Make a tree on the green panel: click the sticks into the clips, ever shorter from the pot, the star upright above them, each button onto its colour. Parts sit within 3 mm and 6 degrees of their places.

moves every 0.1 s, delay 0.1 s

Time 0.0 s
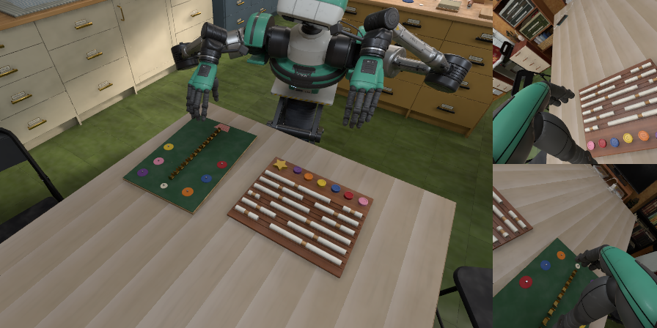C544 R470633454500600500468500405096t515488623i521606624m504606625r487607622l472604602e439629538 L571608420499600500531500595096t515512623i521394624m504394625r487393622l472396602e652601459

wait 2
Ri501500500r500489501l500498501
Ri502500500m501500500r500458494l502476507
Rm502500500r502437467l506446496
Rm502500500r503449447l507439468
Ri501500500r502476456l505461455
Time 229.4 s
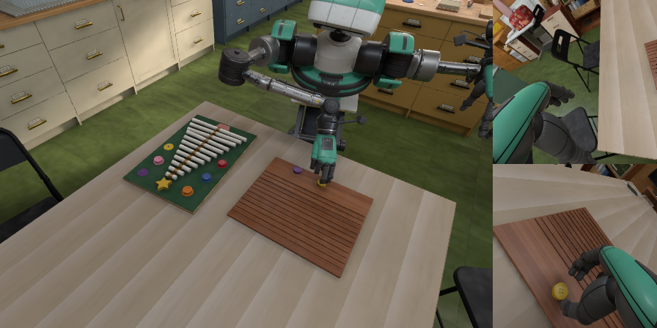C544 R566674420500600501487501401038t515520624i524573625m506573625r490540566l479539560e491607475 L650608411499600500507500600096t515512623i521394624m504394625r487393622l472396602e705610480

R500501500m500501500
R500509500499500499500
R499516499
R499519499
R500517499500501500500
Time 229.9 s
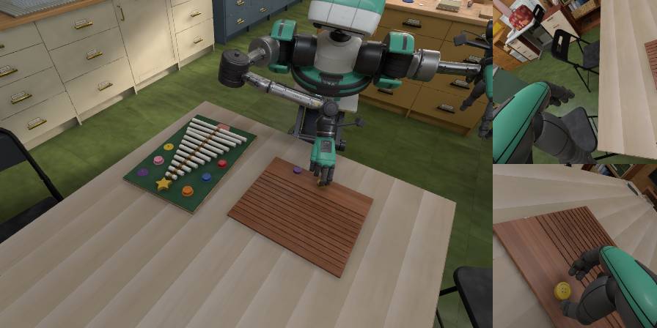C544 R566677420500600500487500401039t515520624i524573625m507574625r490540566l479539560e491609475 L650608411499600500507500600096t515512623i521394624m504394625r487393622l472396602e705610480

R500513500
R500510501
hold
hold
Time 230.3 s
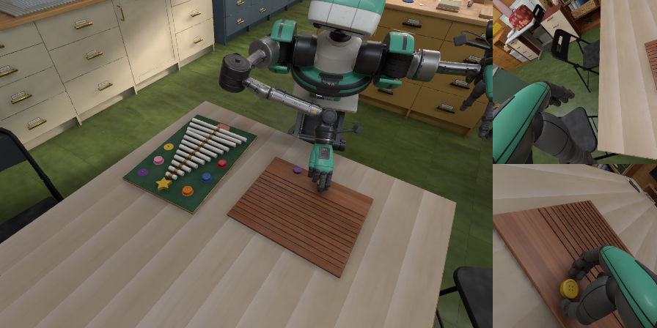C544 R566683419500600500486500401039t515520624i524573625m506574625r490540566l479539560e491613474 L650608411499600500507500600096t515512623i521394624m504394625r487393622l472396602e705610480

Ri500501500
hold
Rt500502500i500498500m500498500
R500500501t500504500i500495500m500495500
R500499501
Ri500495500m500495500
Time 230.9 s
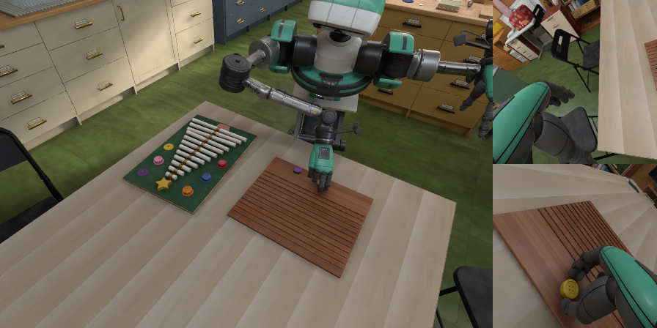C544 R566683419500600499486499401034t515522624i524570625m506572625r490540566l479539560e491613474 L650608411499600500507500600096t515512623i521394624m504394625r487393622l472396602e705610480

Rt500503500i500495500m500495500
Ri500495500m500495500
R500499500t500503500i500495500m500495500
Rt500498500i500500499m500495500
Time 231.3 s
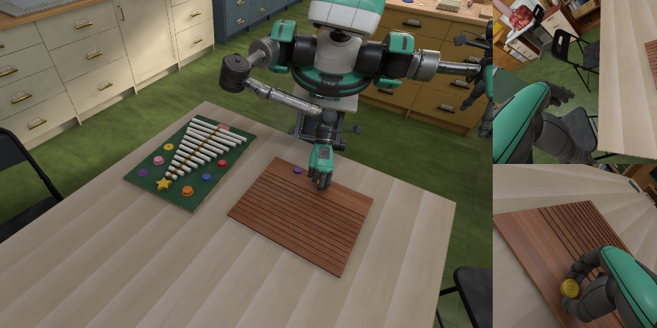C544 R566683420500600500486500401026t515525624i524565626m506566625r490540566l479539560e491613474 L650608411499600500507500600096t515512623i521394624m504394625r487393622l472396602e705610480

R500498500t500503499i500498499m500498499
R500496500t501515496i499493498m500495497r500500497l501501498
R500493500t502522494i499490497m499493496l501500497e500493500
R500489500t501517496i499492498m499494498r500500497
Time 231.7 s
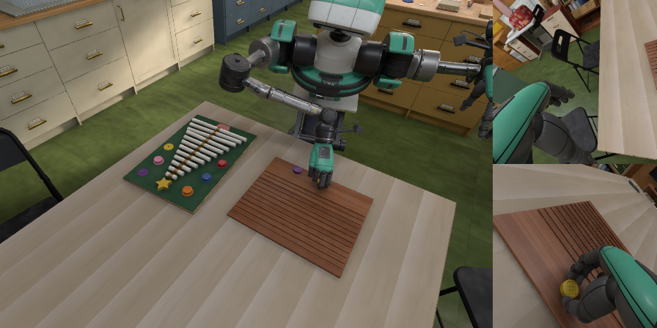C544 R566682420500600500486500401023t515526623i524564625m506564625r490540565l479539559e491612474 L650608411499600500507500600096t515512623i521394624m504394625r487393622l472396602e705610480

R499485501t502518495i498490497m500492497r500500497l501500497
R492482503m500492497r500500497
R482481506500501500500t502519495i498489497m500491497r500500497l501500497
R469484511500503500500r500500497l500500498
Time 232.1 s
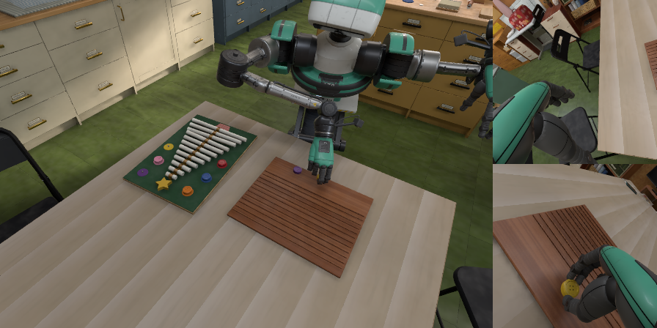C544 R563675420500600500486500401022t515527624i524564625m506564625r490540561l479539555e489609475 L650608411499600500507500600096t515512623i521394624m504394625r487393622l472396602e705610480

R459486514500503500500e469491529
R452489516500503500500t503521494i498488496m500490496r500501497l500501498e465492537
R448490518500504500500t503524492i498487495m500489495e463496544
R447493519501504500500t504527491i498485495m499488495e466501547
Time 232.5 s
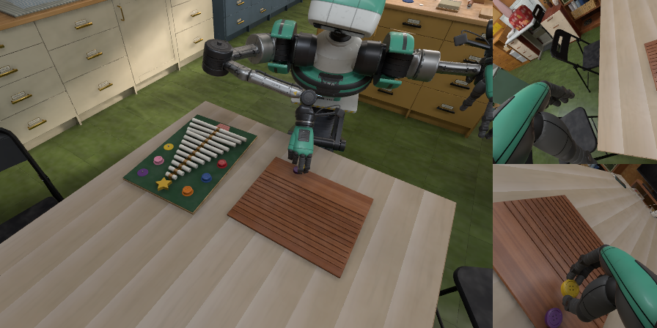C544 R545670426501600499481499402022t515527624i524563625m506564625r490541558l479540553e477606487 L650608411499600500507500600096t515512623i521394624m504394625r487393622l472396602e705610480

R447494518501503501500r499501498l500501499e469504550
R447495517501503501500e474505552
R447496518500504500500r500501499e478507556
R446496518500504500500r500502499l500501499
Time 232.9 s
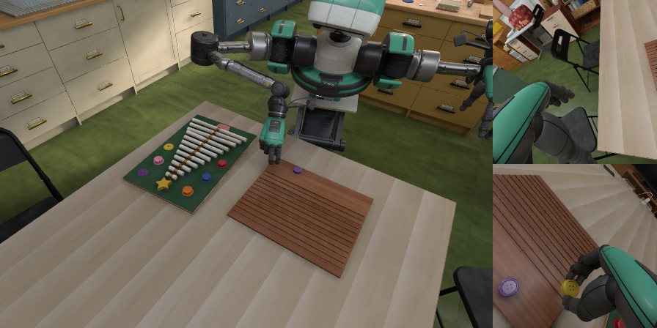C544 R523667434501600500476500403021t515527624i524563625m505563625r490542556l479541552e463607509 L650608411499600500507500600096t515512623i521394624m504394625r487393622l472396602e705610480

R446497518500503501500
R447498518501503501500
R447499517501504500500
R446499517500504500500
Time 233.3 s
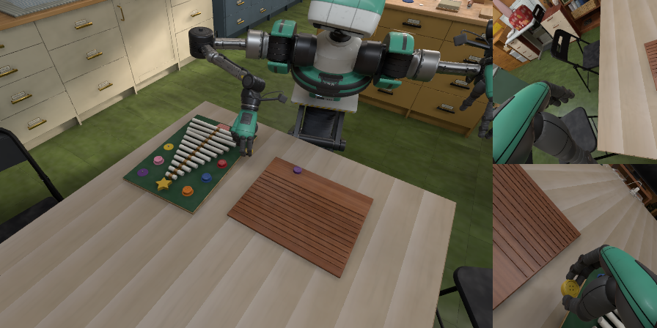C544 R500667442500600500471500404021t515527624i524563625m505563625r490543556l478542551e458612533 L650608411499600500507500600096t515512623i521394624m504394625r487393622l472396602e705610480

R446499518500504500500
R446499518500504501500
R446500518500504501500
R447501518500503500500e511511531
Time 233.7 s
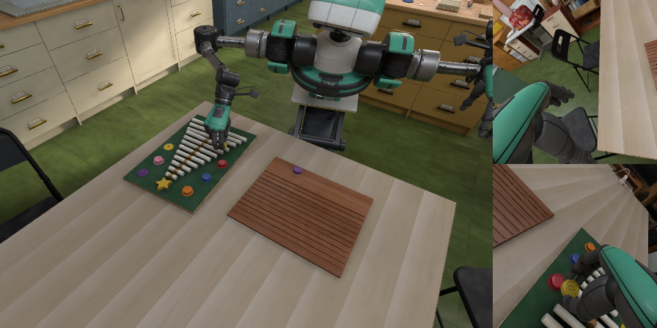C544 R477666450500600500466500406021t515527624i524563625m505563625r490543556l478542551e459617553 L650608411499600500507500600096t515512623i521394624m504394625r487393622l472396602e705610480

R446501518500503500500e511512526
R446502517500504501500
R447502518500504501500
R447504518500504501500
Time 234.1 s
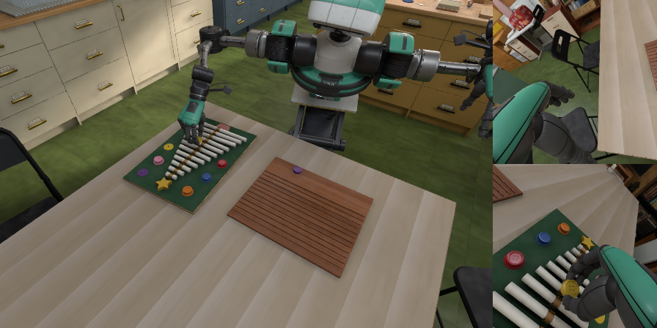C544 R454667458500600500461500408021t515527624i524563625m505563625r490543556l478542551e463621564 L650608411499600500507500600096t515512623i521394624m504394625r487393622l472396602e705610480

R447504518500504500500e505504508
R448505517500504500500e503505505
R451506516500503501500
R459508514500503501500
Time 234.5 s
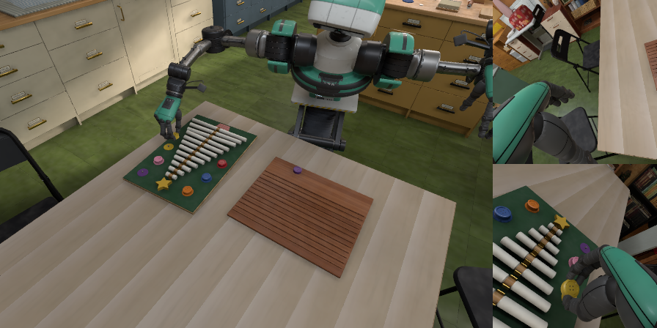C544 R432670465500600500456500410021t515527624i524563625m505563625r490543556l478542551e465623568 L650608411499600500507500600096t515512623i521394624m504394625r487393622l472396602e705610480

R468508511500503501500i497484495
R480508507500503500500
R489507503500502500500
R495504501
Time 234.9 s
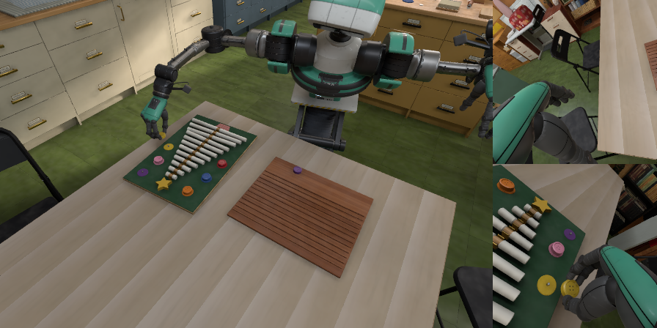C544 R420673469501600500453501412021t515527624i524563626m505563625r490543556l478542551e465622568 L650608411499600500507500600096t515512623i521394624m504394625r487393622l472396602e705610480

hold
hold
Ri497484494m501490496
R502500500
R508501496
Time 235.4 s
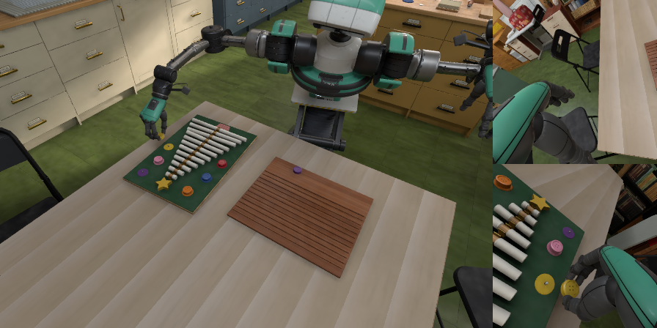C544 R420674470500600500453500412021t515527624i524563626m506563625r490543556l478542551e465622568 L650608411499600500507500600096t515512623i521394624m504394625r487393622l472396602e705610480

R514501493
R518501491501500500500
R517502491
R511509494e500502497
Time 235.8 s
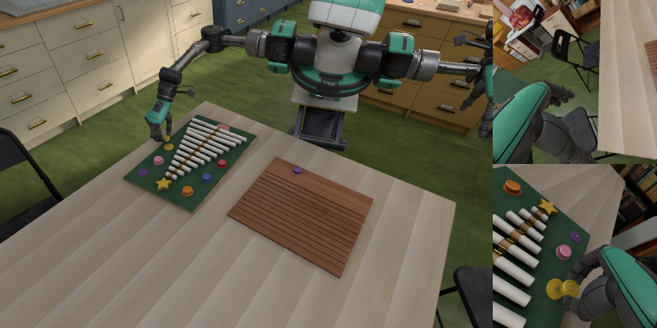C544 R425675467500600501453501412021t515527624i524563626m507563625r490543556l478542551e465622567 L650608411499600500507500600096t515512623i521394624m504394625r487393622l472396602e705610480

R503517498e499503497
R499515500
R498510500
R499506500
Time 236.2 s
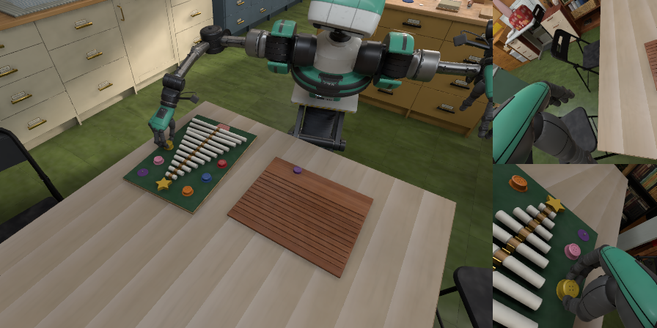C544 R427680466500600501453501412021t515527624i524563626m507563625r490543556l478542551e464622566 L650608411499600500507500600096t515512623i521394624m504394625r487393622l472396602e705610480

R500505500
R501506500
R501506500
hold
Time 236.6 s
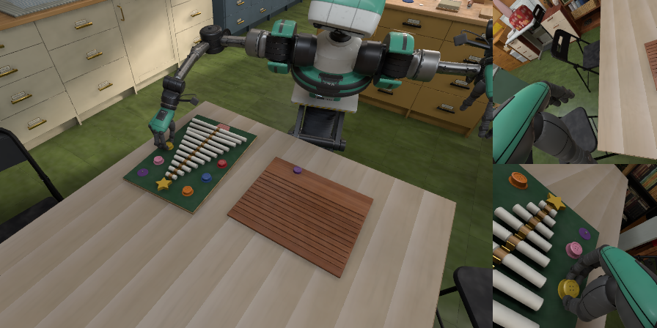C544 R427682465500600501452501412021t514527624i524562625m507563625r490543556l478542551e464622566 L650608411499600500507500600096t515512623i521394624m504394625r487393622l472396602e705610480

Rt506527490
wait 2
R501503501t503514496i498492497m499495498
R501501501t499500500i500499500m500499500
Rt500499500i500501500m500501500
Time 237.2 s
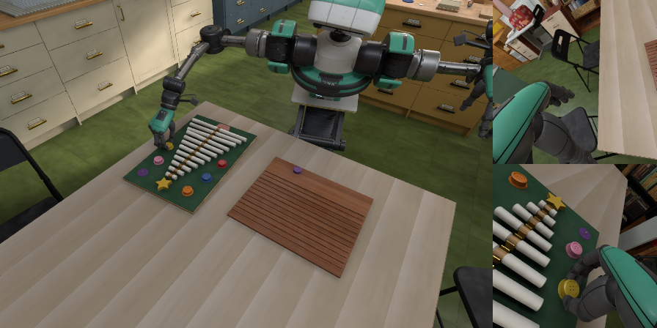C544 R426682465500600501452500412022t515527624i524563625m507564625r490543556l478542551e464622566 L650608411499600500507500600096t515512623i521394624m504394625r487393622l472396602e705610480

R501501500t500498500i500501500m501501500
R501499500t501498500i500502500m500502500
R501496500t501498500i500502500m500503500
R501491500t501494500i500509500m500508500r500498504l500499503
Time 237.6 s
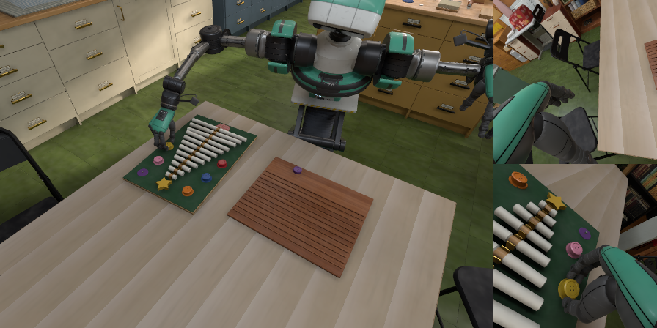C544 R427682465500600501453501412027t514524624i524565626m507566625r490543556l478542551e464622566 L650608411499600500507500600096t515512623i521394624m504394625r487393622l472396602e705610480

R501487500t500496500m500508500
R505483495500499500500i500506500m500505500r500498507l501498506
R512481490500498500500l500499503
R525481485500497500500t500501500l500500503
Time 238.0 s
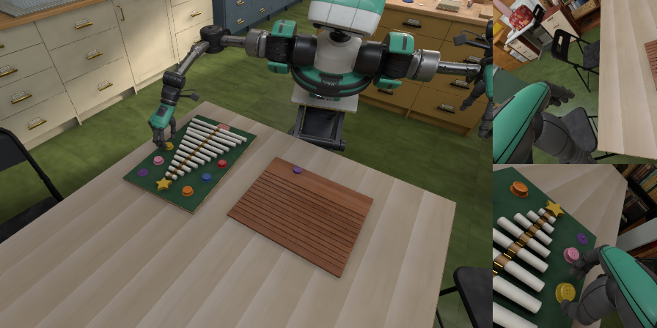C544 R428676464500600501453501412039t515520624i524574626m507574625r490541561l478540555e464622566 L650608411499600500507500600096t515512623i521394624m504394625r487393622l472396602e705610480

R537484483500496500500r500500502l500500502
R546487483500496500500r500500502e498500492
R550490484500496500500r500500502e496499490
R551492484500496500500r500500502l500500501e496498489
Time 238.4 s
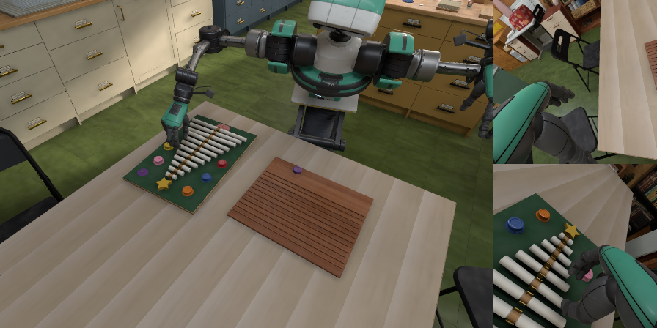C544 R444670457499600501458501409038t515521624i524574626m507574625r490541565l478540558e463621563 L650608411499600500507500600096t515512623i521394624m504394625r487393622l472396602e705610480

R552495485501496500500
R553495485500496499500
R553496486500495499500
R553497487500495499500l501499501
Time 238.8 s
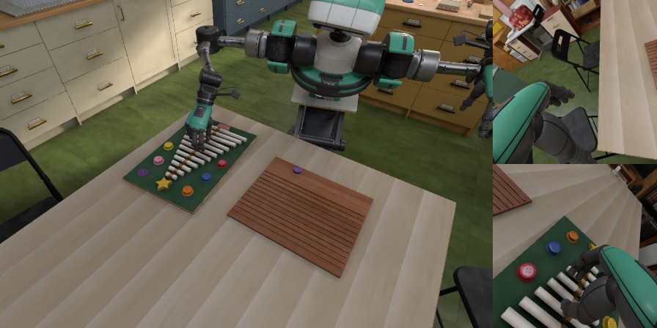C544 R466667450499600501463500407038t515521624i524574626m507574625r490541566l478540559e461619557 L650608411499600500507500600096t515512623i521394624m504394625r487393622l472396602e705610480

R553499487500496500500
R553499488500496500500
R553499488500496499500
R553500488500496499500e497487459
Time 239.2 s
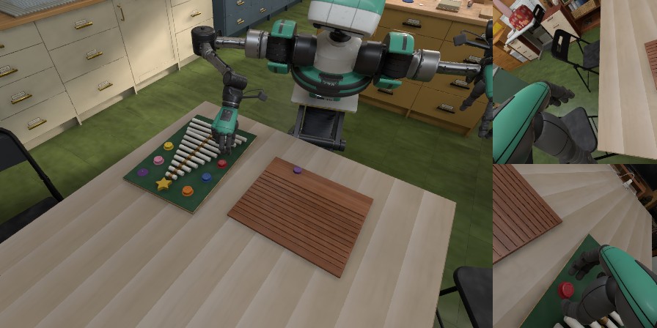C544 R489666444499600501469500405038t515521624i524574626m507574625r490541566l479539560e458616546 L650608411499600500507500600096t515512623i521394624m504394625r487393622l472396602e705610480

R553501489500496500500
R553501489500495500500
R554504490501495499500
R553503490500496500500e511488449
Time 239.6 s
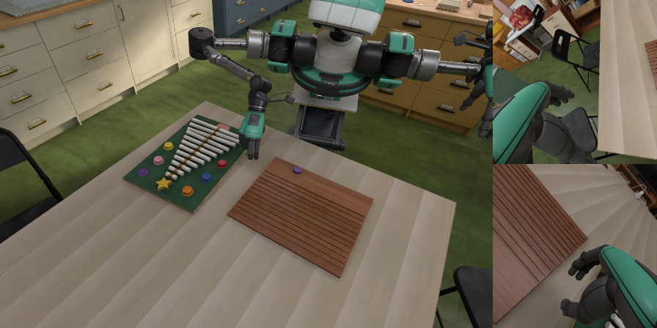C544 R512667439500600501476501403038t515521624i524574626m507574625r490541566l479539560e458610527 L650608411499600500507500600096t515512623i521394624m504394625r487393622l472396602e705610480

R553504491500496500500e516488448
R552506492500496500500e519492450
R549507494500496499500e523496454
R541508497499496499500
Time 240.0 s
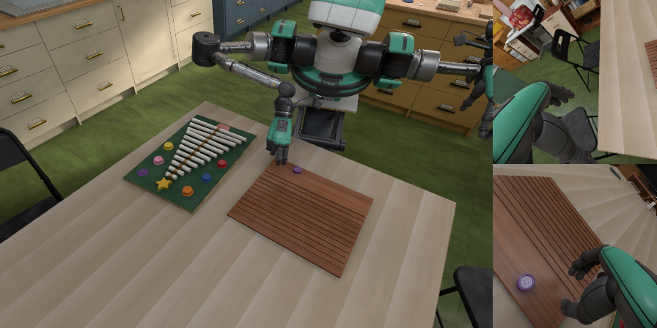C544 R534669435499600501481501402038t515521624i524574626m507574625r490541566l479539560e465606505 L650608411499600500507500600096t515512623i521394624m504394625r487393622l472396602e705610480

R532509500499496500500
R520509503500497500500
R511506503500498499500
R504504503500499499500
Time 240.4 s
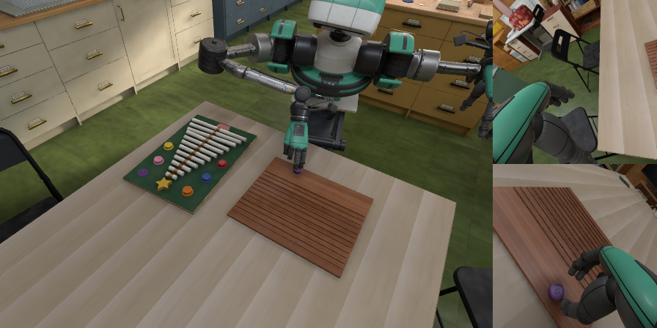C544 R546673435499600500486500401038t515521624i524574626m507574625r490541566l479539560e472607493 L650608411499600500507500600096t515512623i521394624m504394625r487393622l472396602e705610480

hold
hold
hold
R500508498t500499500
R501517497
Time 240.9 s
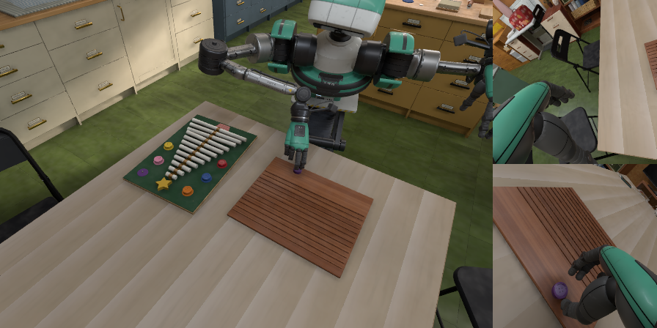C544 R547674436500600500487500401038t515521624i524574626m507574625r490541566l479539560e472607492 L650608411499600500507500600096t515512623i521394624m504394625r487393622l472396602e705610480

R501519498e503507495
R500516500e502505497
R500513500e501505498
R500510501e501505498
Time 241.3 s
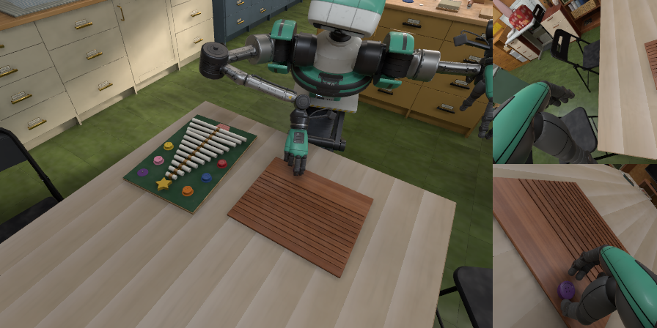C544 R547681435500600500487500401039t515520624i524574626m507574625r490541566l479539560e473610490 L650608411499600500507500600096t515512623i521394624m504394625r487393622l472396602e705610480

R500505501
R500502501
R500502500500500500500m499500500
hold
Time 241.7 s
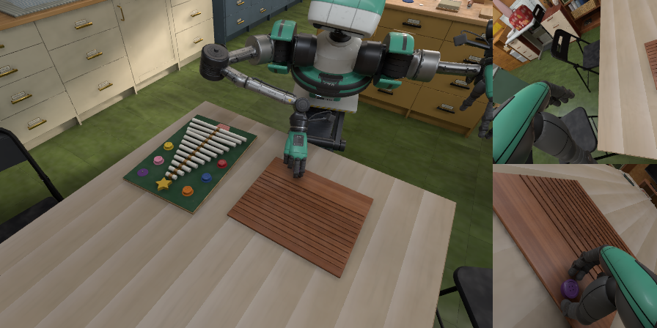C544 R547683435500600499487499401039t515520624i524573625m507574625r490541566l479539560e473611490 L650608411499600500507500600096t515512623i521394624m504394625r487393622l472396602e705610480

hold
R500500501t500502500i500497500m500498500
R500498501t500504500i500495500m500496500
Rm500496500
Rt500504500i500494500m500496500
Rt500503500i500495500m500496500
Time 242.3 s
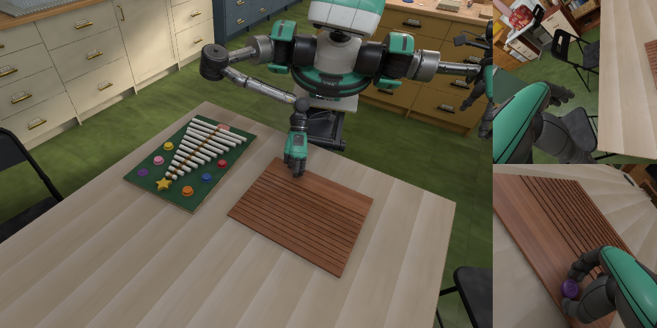C544 R547683435500600500487500401032t515523624i524569625m506570625r490541566l479539560e473611490 L650608411499600500507500600096t515512623i521394624m504394625r487393622l472396602e705610480

Rt500503500i500495500m500496500
Rt500503500m500496500
R500499500t500499500i500500499m500496500
R500497500m500496500
